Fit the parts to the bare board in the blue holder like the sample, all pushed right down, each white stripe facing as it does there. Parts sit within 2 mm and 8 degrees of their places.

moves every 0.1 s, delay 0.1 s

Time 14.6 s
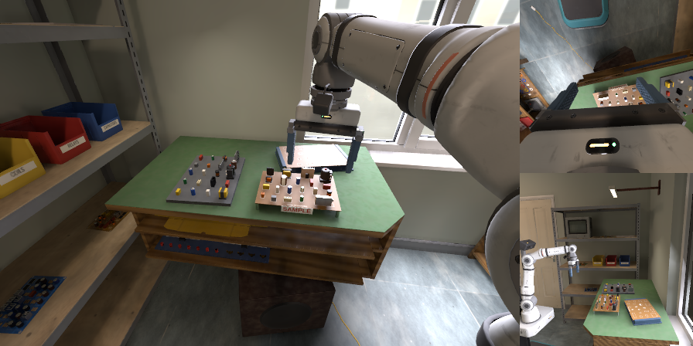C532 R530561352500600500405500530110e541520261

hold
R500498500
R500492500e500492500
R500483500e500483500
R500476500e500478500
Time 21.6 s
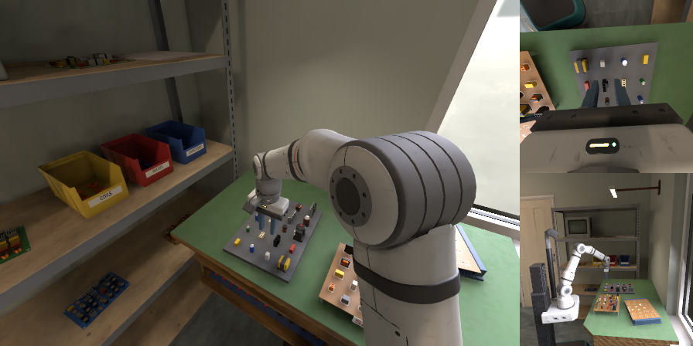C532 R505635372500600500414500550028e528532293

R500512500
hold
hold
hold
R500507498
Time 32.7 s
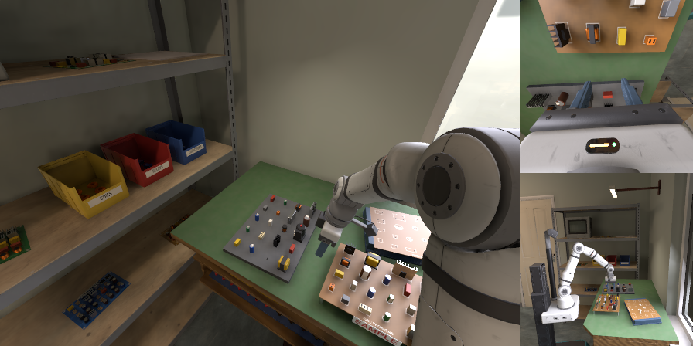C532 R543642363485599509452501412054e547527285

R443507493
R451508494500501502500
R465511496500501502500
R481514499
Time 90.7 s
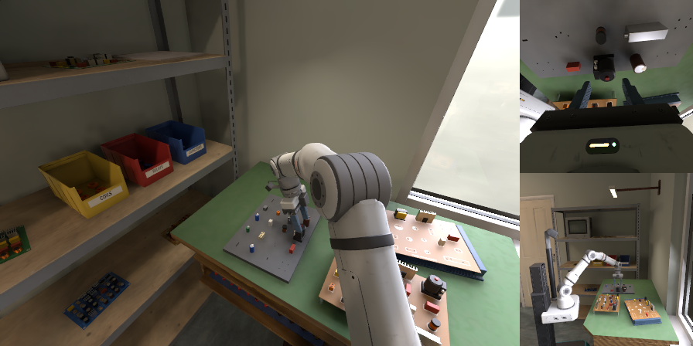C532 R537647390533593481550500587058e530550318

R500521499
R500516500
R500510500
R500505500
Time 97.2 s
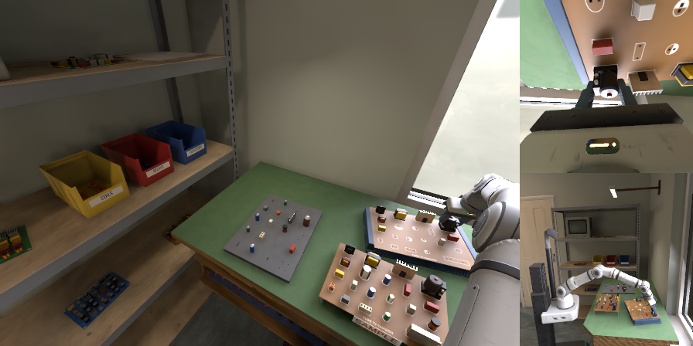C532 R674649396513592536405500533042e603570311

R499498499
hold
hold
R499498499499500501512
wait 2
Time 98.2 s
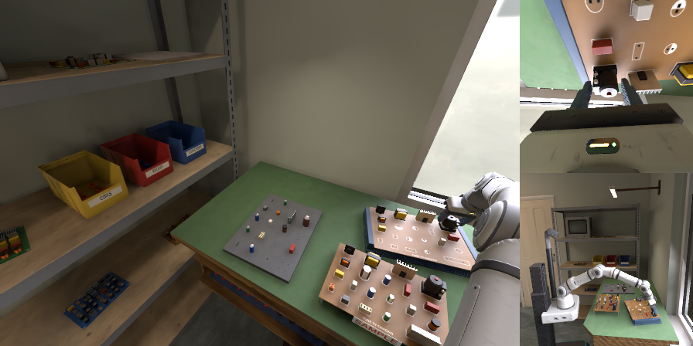C532 R673648395512593535406500533054e603570310

R500485500
R495473501
R485466503
R469469508500501500500
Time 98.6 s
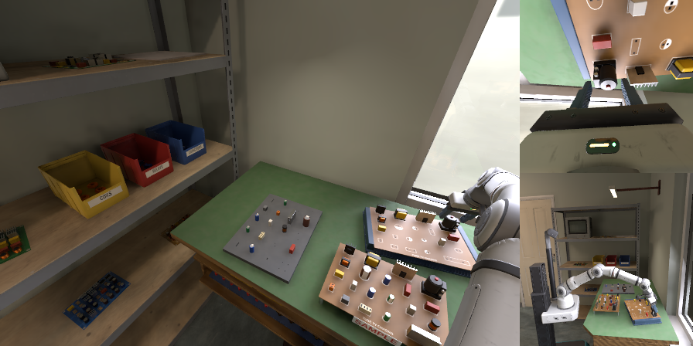C532 R672641395512593535406500533054e600566309

R451481513499501501500
R440493516498502501500
R437499517498502501500
R437501516498502501500
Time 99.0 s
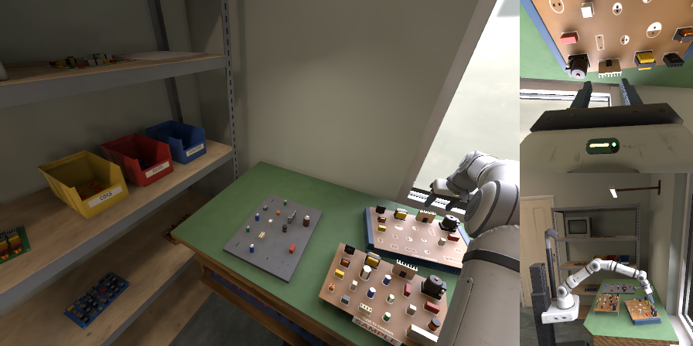C532 R651634401512594533406500535054e587556310

R438503516498502501500
R438505516498502501500
R437506516498503502500
R437507516498503502500
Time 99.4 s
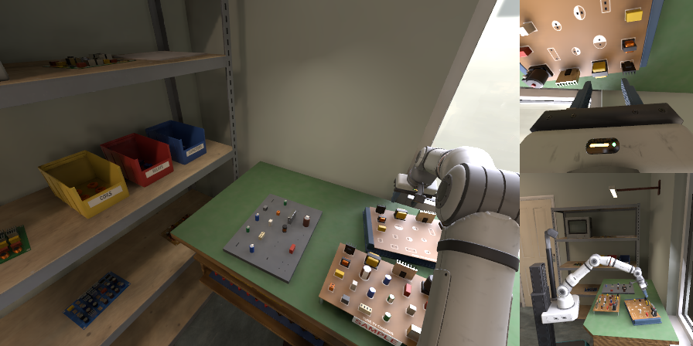C532 R625635409512595530407500538054e575551313

R438507516497502501500
R438508516497502501500
R438508516498503501500
R438508516498503502500
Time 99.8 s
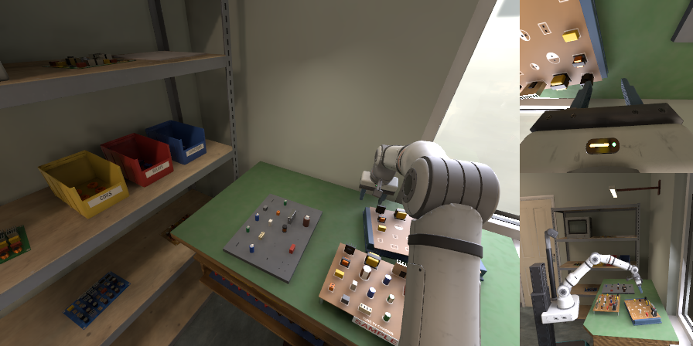C532 R599639416512596526409500542054e563551318

R438508516498502502500
R438509517498502501500
R438509516498502501500
R438508516498502501500
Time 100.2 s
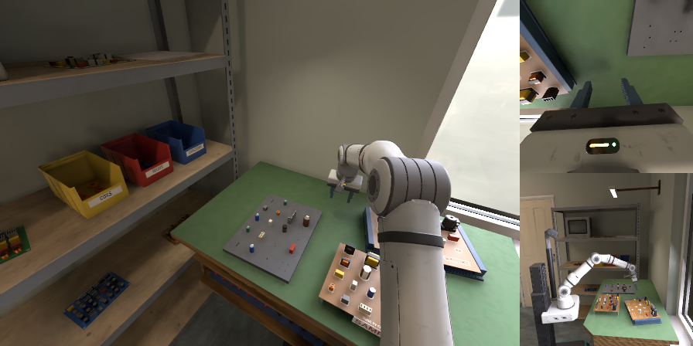C532 R573642423511597523411500545054e551555323

R438508516498502501500
R438508516498502501500
R439508516498502501500
R444509515498502501500
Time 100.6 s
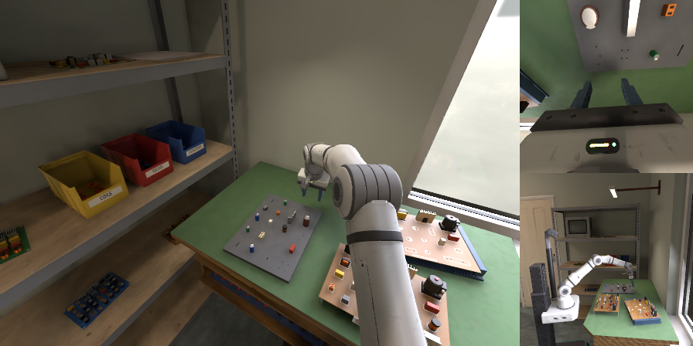C532 R550645430511597520412500548054e542561329

R451510513
R464512510500501501500
R479513505
R492512502
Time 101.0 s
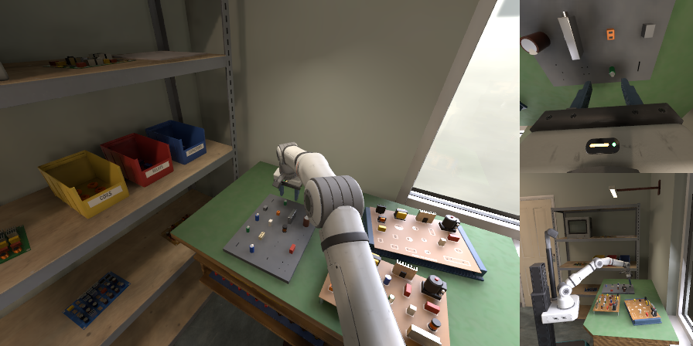C532 R530650435511598518413501550054e532572334

R498506501500500500500
hold
hold
hold
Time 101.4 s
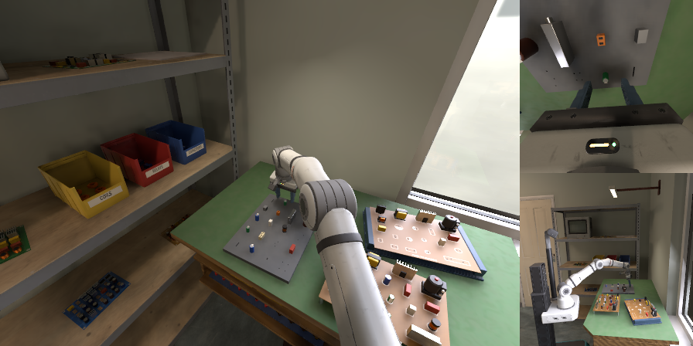C532 R527653436511598518413501550054e531574336

hold
R501505500500500500475
R501509500
R501512500
R501511500
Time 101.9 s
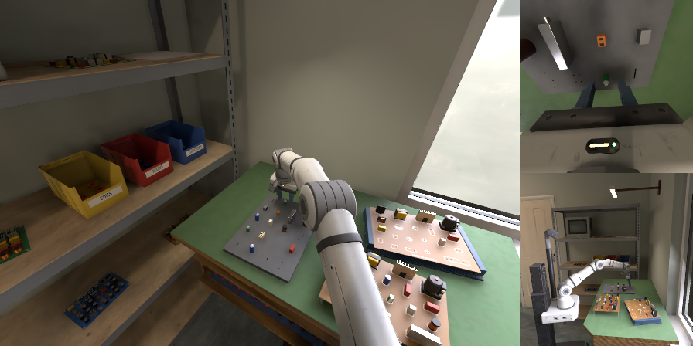C532 R528655436511598518413500550038e531575336

R500510499
R500508500
hold
hold
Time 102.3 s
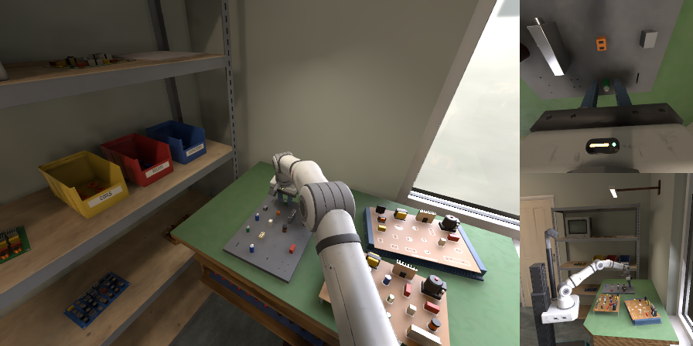C532 R528659436511598518413501550029e531576337

hold
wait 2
R500500499500499500471
hold
R500500500500500500500
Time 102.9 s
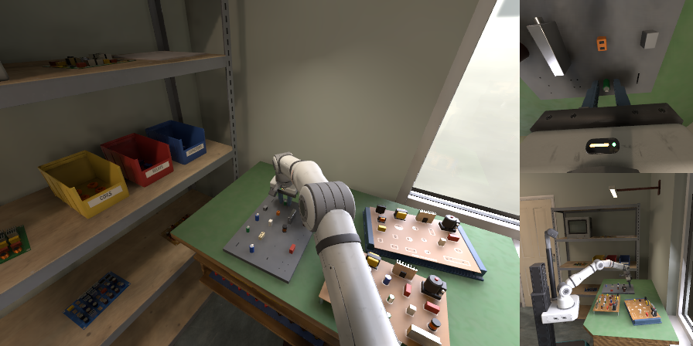C532 R528659436511598518413500549018e531576337

hold
hold
hold
R500494499
R500484499
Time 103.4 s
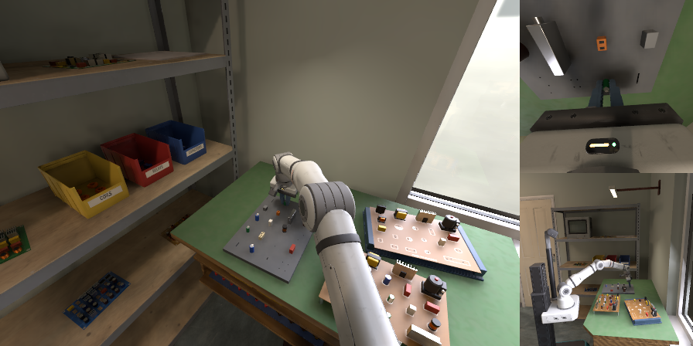C532 R528659436511598518413500550011e531576337

R509476494500497500500
R525476486500492500500
R541480477500486500500
R550486471500481500500
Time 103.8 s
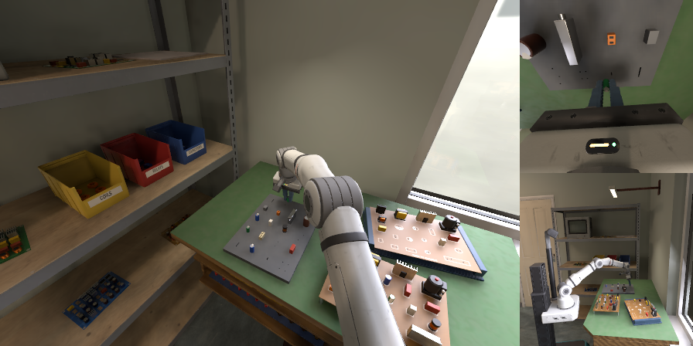C532 R532651433510598518411501545011e534569333

R554491468500478500500
R556493467500476500500
R556494467499474500500
R555495467499473499500
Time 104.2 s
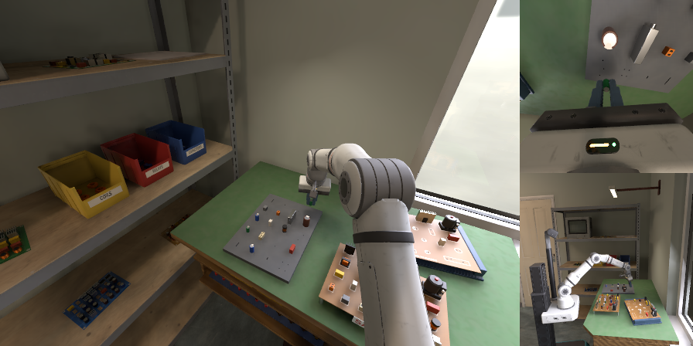C532 R554647420503598521401500516011e546553322

R554496467499472499500
R554495466500471500500
R555495466500470500500
R556496467500470500500
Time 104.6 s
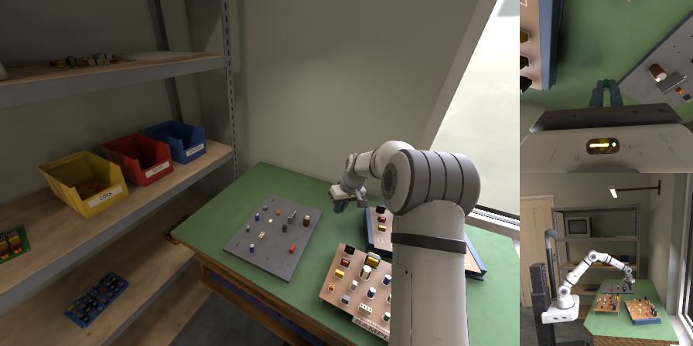C532 R577645406495598520403500476011e559546313

R555497467499470499500
R555497467500471499500
R555497466500472499500
R556498466500472500500
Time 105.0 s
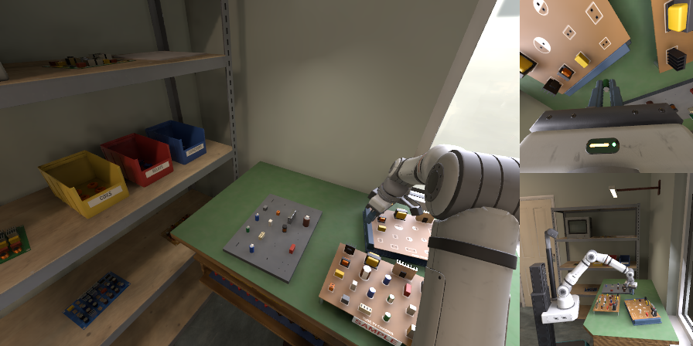C532 R603643390486598516425500434011e574544306

R556501466500474500500
R555503466500476500500
R551505469499479499500
R544507473499483499500
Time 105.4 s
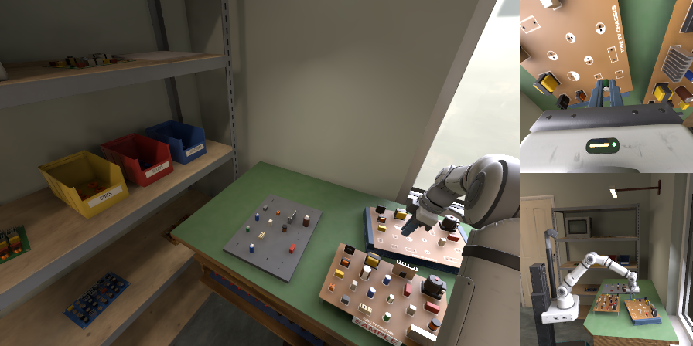C532 R626644375481598510454500411011e586548302

R532511480500489499500
R518514489500494500500
R507513496
R502507500
